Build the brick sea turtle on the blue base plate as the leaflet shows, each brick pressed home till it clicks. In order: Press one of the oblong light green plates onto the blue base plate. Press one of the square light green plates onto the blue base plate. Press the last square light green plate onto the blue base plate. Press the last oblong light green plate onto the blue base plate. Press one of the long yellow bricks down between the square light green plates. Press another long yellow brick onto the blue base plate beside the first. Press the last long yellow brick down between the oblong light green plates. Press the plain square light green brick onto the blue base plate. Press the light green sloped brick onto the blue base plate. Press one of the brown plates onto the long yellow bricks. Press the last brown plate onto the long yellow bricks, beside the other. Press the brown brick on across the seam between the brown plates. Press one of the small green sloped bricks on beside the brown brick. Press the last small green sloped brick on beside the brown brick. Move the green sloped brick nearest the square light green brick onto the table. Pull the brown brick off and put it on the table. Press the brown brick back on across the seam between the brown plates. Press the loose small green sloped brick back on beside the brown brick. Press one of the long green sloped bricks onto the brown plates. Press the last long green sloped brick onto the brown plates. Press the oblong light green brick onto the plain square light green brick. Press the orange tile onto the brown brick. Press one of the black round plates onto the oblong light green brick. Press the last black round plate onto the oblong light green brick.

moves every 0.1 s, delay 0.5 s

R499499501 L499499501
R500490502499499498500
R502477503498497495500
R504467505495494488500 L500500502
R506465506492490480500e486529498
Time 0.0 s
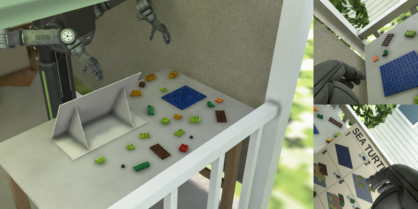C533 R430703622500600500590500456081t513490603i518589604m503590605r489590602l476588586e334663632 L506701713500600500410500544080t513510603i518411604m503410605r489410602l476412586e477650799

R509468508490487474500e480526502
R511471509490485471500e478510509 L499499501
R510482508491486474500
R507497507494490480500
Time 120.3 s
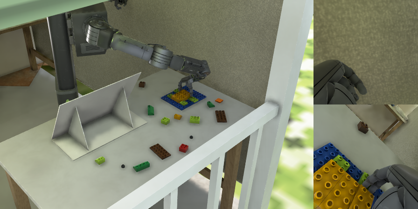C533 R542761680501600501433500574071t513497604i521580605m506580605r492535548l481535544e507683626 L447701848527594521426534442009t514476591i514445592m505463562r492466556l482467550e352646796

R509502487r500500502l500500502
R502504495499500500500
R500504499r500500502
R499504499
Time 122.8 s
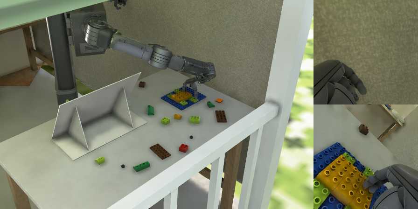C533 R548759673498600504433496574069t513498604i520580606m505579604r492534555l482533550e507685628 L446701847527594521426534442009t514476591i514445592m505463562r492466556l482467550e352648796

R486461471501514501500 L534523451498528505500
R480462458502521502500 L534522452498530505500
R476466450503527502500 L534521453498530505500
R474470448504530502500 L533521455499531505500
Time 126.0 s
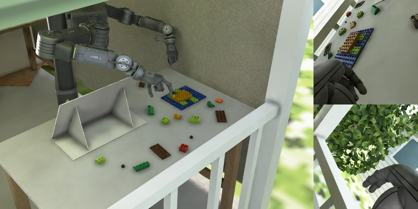C533 R509700576533594495593467485069t513498604i520580606m505580605r492534555l482533550e399650581 L523753746500600500482500598009t514476591i514445592m505463562r492466556l482467550e455699802

hold
Li500499501m500500501
Lt500506506i499492508m499499510
Lt500518513i501480513m498491527
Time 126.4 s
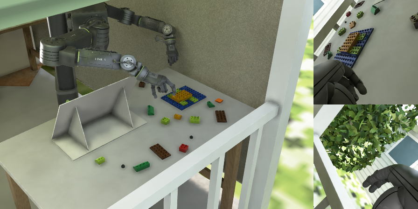C533 R511700576533594493592466481069t513498604i520580606m505580605r492534555l482533550e401654579 L522753746500600500482500598009t514476591i514445592m505463562r492466556l482467550e455699802

Lt501529512i504471510m499467539
Lt499527507i505477505m500449532
Lt498518500i505488500m501462517
Li503494499m502476502
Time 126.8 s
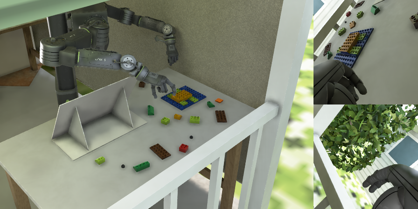C533 R511701576533594493592466481069t513498604i520580606m505580605r492534555l482533550e401654579 L522753746500600500482500598009t514476591i514445593m505464563r492466556l482467550e455699802

Lt499503499m501491499
hold
Lm500497500
B500499497
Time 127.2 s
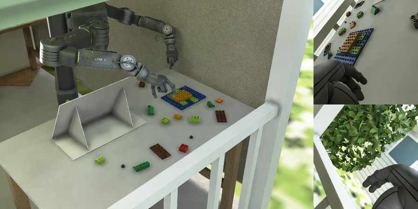C533 R511701576533594493592466481069t513498604i520580606m505580605r492534555l482533550e401654579 L522753746500600500482500598064t515503605i517417605m504436603r492466556l482467550e455699802

B499497489
B498494477
R498500499 B497490465
B497487455
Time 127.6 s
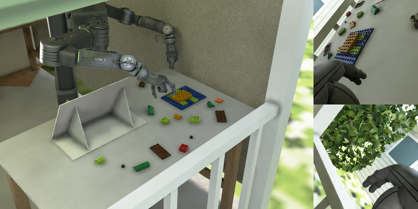C533 R511701576533594493592466481069t513498604i520580606m505580605r492534555l482533550e401654579 L522753746500600500482500598080t513510603i520410604m505411605r492466556l482467550e455699802

B496485445
B495483437
B494481431
B494479426
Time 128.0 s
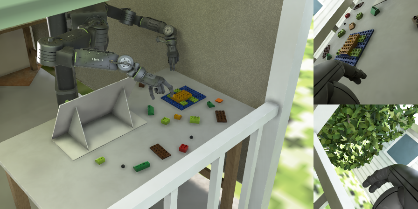C533 R507700571533594491592466478069t513498604i520580606m505580605r492534555l482533550e397654578 L524753742500600500485500599080t513511603i520410604m505410605r492466556l482467550e459699799

B493479422
B493478420
B493478420
B494479423
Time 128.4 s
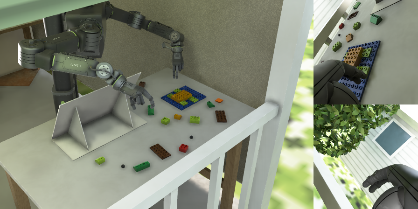C533 R482701547531594486586466462069t513498604i520580606m505580605r492534555l482533550e372654574 L530753711500600500504500600080t513511603i520410604m505410605r492466556l482467550e478699777

B494480427
B494482433
B495484440
B496486448
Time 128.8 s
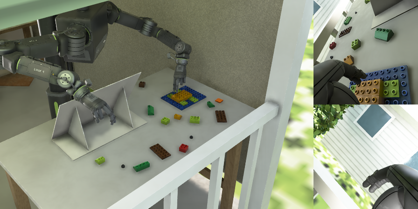C533 R445701524527594479575466443069t513498604i520580606m505580605r492534555l482533550e344654575 L529753673500600500527500596080t513511603i520410604m505410605r492466556l482467550e495699748

B497488458
B497491469
B498495481
B500498492
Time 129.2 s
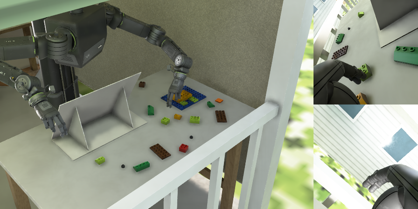C533 R411701512522594475563466430069t513498604i520580606m505580605r492534555l482533550e325654580 L522753642500600500544500590080t513511603i520410604m505410605r492466556l482467550e502699727

hold
hold
hold
hold
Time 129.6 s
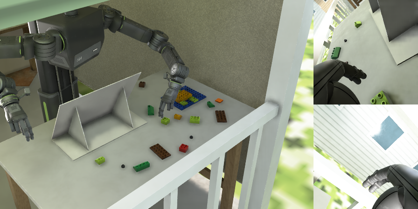C533 R387701507519594472553466422069t513498604i520580606m505580605r492534555l482533550e311654587 L514753622500600500556499583080t513511603i520410604m505410605r492466556l482467550e505699709

hold
hold
hold
hold
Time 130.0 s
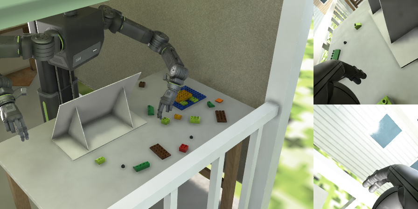C533 R385700507518594471552466422069t513498604i520580606m505580605r492534555l482533550e309654587 L514753620500600500557500582080t513511603i520410604m505410605r492466556l482467550e505699707

hold
hold
hold
hold
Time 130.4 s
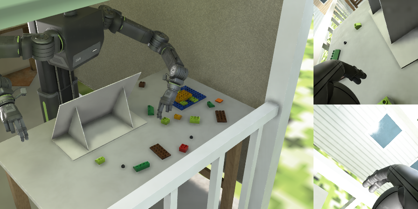C533 R385701507518594472552466422069t513498604i520580606m505580605r492534555l482533550e309654587 L513753620500600500557500582080t513511603i520410604m505410605r492466556l482467550e505699707

L501498502t500491501i500507501m500505500
L502498503500499500500t500485501i500513501m500510500
L502506504t500485501i500514501m500512500
L501514505t500487500i500512500m500512500
L500514504t500494500i500505500m500512500
Lt500495500i500504500m500505500
L500502501t500498500i500503500m500505500
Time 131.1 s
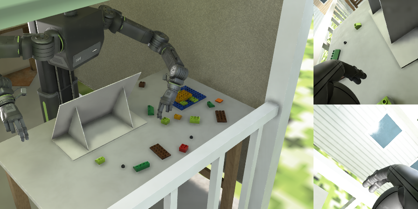C533 R385701507518594472552466422069t513498604i520580606m505580605r492534555l482533550e309654587 L514753620500600500557500582079t513506604i520415605m505413605r492466556l482467550e505699707

Lt500494500i500502500m500500499
Lt500499500i500502500m500502500
Lt500496500i500502500m500502500l500500499
L499502499t500502500i500501500l500501500
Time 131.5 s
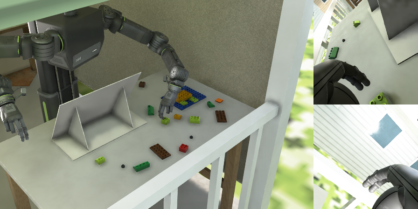C533 R385701507518594472552466422069t513498604i520580606m505580605r492534555l482533550e309654587 L514757621500600500556500583051t513492604i520428605m505428605r492466556l482467550e504701707

L498505498m500501500
L498511498499500501500
L499515499
L499516500l500499500
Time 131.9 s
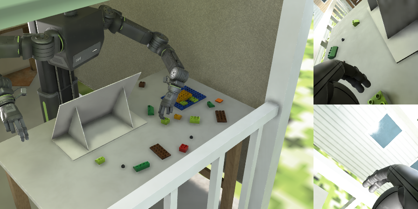C533 R385701507518594472552466422069t513498604i520580606m505580605r492534555l482533550e309654587 L514757621500600500556500583045t513488604i520431605m505430605r492466556l482467550e504701707

L500513501
hold
L499503501
hold
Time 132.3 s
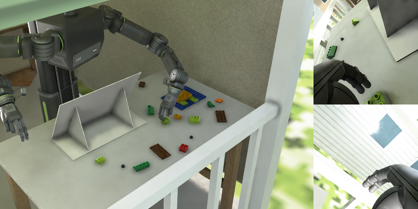C533 R385701507518594472552466422069t513498604i520580606m505580605r492534555l482533550e309654587 L514760620499600500556501583045t513489604i520432605m505432605r492466556l482468550e503703706

Lt500497500i500503500m500503500
Lt500495500i500505500m500505500
Li500505500
Lt500496500i500505500m500505500
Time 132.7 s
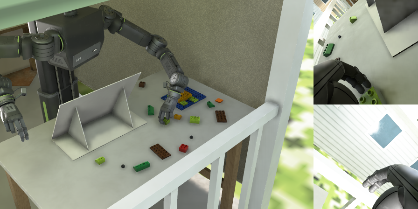C533 R385701507518594472552466422069t513498604i520580606m505580605r492534555l482533550e309654587 L514764620499600500556501583045t513490604i520432605m505432605r492466556l482467550e502704705

Lt500496500i500505500m500505500
Lt500496500i500505500m500505500
Lt500496500i500506500m500505500
Lt500501500i500506500m500505500
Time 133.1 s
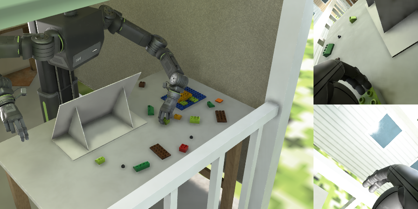C533 R385701507518594472552466422069t513498604i520580606m505580605r492534555l482533550e309654587 L513764620499600500556501583037t513486605i520436605m505436605r492466556l482467550e502704705

Lt500494499i500503499m500502499
Lt501481495i499507497m500506497r500500498l500500498
Lt503470490i498511496m500510495l501500498
Lt503470489i498513496m500512495r500500497
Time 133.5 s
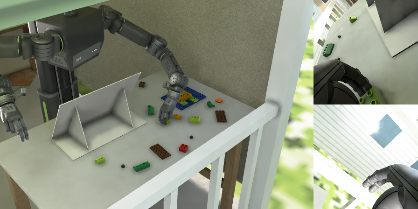C533 R385701507518594472552466422069t513498604i520580606m505580605r492534555l482533550e309654587 L513764620499600500556501583030t513483605i520440606m505440605r492466556l482467550e502704705

Li498515496m499514495l501500498
Lr500500498
Lt503472490r500500498l500500498
Lr500500498l500500498
